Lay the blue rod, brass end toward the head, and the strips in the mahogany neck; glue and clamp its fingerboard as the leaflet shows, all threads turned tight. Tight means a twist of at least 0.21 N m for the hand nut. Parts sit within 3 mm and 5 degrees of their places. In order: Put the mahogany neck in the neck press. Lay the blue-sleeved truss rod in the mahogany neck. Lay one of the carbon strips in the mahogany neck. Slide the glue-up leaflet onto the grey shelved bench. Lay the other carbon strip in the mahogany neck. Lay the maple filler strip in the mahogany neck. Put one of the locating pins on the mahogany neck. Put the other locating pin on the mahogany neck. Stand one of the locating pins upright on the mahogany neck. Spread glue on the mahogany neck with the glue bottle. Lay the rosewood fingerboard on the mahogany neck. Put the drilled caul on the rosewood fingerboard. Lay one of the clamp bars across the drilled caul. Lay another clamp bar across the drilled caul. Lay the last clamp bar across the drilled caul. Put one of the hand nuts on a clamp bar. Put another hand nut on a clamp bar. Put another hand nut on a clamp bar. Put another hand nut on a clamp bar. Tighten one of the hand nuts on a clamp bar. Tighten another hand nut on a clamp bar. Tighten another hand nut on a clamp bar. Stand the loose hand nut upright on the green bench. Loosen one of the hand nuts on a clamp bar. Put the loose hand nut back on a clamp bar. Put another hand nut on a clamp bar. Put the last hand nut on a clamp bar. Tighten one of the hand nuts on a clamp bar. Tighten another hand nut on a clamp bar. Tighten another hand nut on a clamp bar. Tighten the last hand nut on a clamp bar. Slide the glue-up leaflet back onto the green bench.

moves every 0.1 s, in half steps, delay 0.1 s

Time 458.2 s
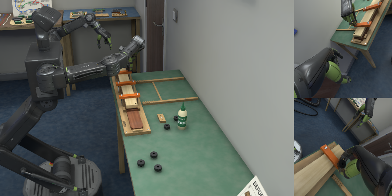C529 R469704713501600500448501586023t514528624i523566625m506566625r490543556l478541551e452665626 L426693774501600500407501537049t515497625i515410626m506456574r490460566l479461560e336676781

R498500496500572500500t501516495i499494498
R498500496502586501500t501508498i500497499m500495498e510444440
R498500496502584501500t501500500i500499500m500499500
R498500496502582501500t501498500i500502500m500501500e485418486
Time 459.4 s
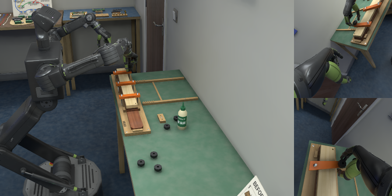C529 R470704712500600499532501595038t514520624i523573625m506573626r490540562l479539556e452645614 L426693774501600500407501537049t515497625i515410626m506456574r490460566l479461560e336676781

R502438494500502500500r500500502
R514428474500504500500t500497500i500503500m500503500r500500502l501500502
R532438442500508500500r500500502e496470455
R547458414500512500500t500497500r500500502
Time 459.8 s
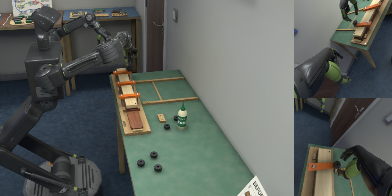C529 R471693710500600499534501594038t515520625i523574625m506574625r490540564l479539558e451641611 L426693774501600500407501537049t515497625i515410626m506456574r490460566l479461560e336676781

R557480399500514500500m500501500
R562496390500516500500
R562500390500516500500e499506419
R561498392498516499500e493504425
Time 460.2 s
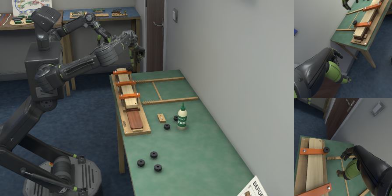C529 R483688690500600499543500590043t515518624i523576625m506576625r490540566l479539559e452640594 L426693774501600500407501537049t515497625i515410626m506456574r490460566l479461560e336675781

R561496392498516499500e492508431
R560498389498516499500e489510434
R560498389498516499500e488510440
R561498392497516498500e486510447
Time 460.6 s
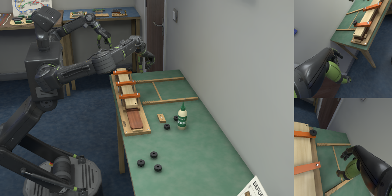C529 R497688667501600499554500584044t515517624i523576625m506576625r490540566l479539559e450641578 L426693774501600500407501537049t515497625i515410626m506456574r490460566l479461560e336676781

R561498392497518498500e486512451
R562498390496518495500e487512456
R562498390496518495500e489510465
R561498392496518495500
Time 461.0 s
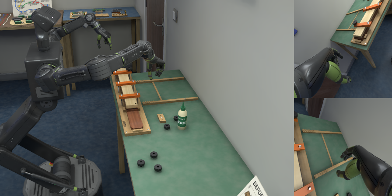C529 R511687644502600497564501577044t515517624i523576625m506576625r490540566l479539559e447644567 L426693774501600500407501537049t515497625i515410626m506456574r490460566l479461560e336676781

R561498392494520494500
R561500392493520496500
R561502392493518496500e496508491
R557516399494518494500e500510493
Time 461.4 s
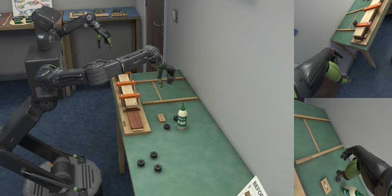C529 R525687621505600493574501567044t515517624i523576625m506576625r490540566l479539559e446647561 L426693774501600500407501537049t515497625i515410626m506456574r490460566l479461560e336676781

R548540412496516495500
R536568435498512496500
R520588461
R507592481498502499500
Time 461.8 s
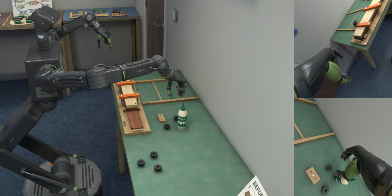C529 R536696603507599490582501558044t515517624i523576625m506576625r490540566l479539559e446652560 L426693774501600500407501537049t515497625i515410626m506456574r490460566l479461560e336676781

R500586496e505534496
R497568501e503520499
R497546501
R498522499
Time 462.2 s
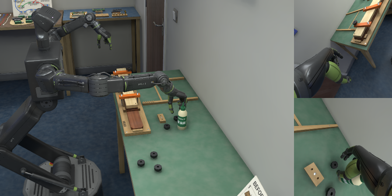C529 R538715601507599489582501557044t515517624i523576625m506576625r490540566l479539559e447659559 L426693774501600500407501537049t515497625i515410626m506456574r490460566l479461560e336676781

R498506499
hold
hold
R498506499t500504500i500499500m500499500
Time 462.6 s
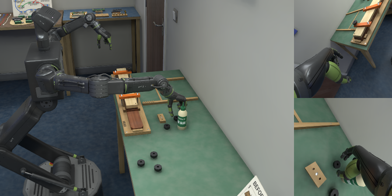C529 R538718601507599489582501557044t515517624i523576625m506576625r490540566l479539559e447660559 L426693774501600500407501537049t515497625i515410626m506456574r490460566l479461560e336676781

R498514499t500508499i500497500m500497499r500500498l500501498
R498526499t500503500i500499500m500499500r500499500l500501500
R500532500501500498500t500498500r500500501l500500501
R500528500
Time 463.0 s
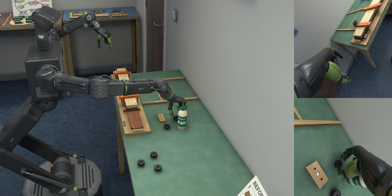C529 R538722601507599489582501557037t515522624i523574625m506574625r490540565l479540559e448662559 L426693774501600500407501537049t515497625i515410626m506456574r490460566l479461560e336676781

R498518499t500505500i500495500m500495500
Rt500511500i500489500m500488500
Ri500489500
Rt500507499i500497500m500497499r500500499l500500499
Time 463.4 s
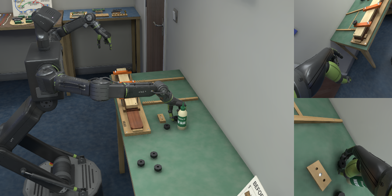C529 R538726601507599489582500557027t515526625i524568625m506567626r490540566l479539560e448664559 L426693774501600500407501537049t515497625i515410626m506456574r490460566l479461560e336676781

Rt502518495i499494498m500495497r500500497l500500497
Rt503528489i498490496m500491495l501500497
Rt503525490i498488496m500489495r500500497
R498486499t503525491i498486496m499488495r500500497l501501497
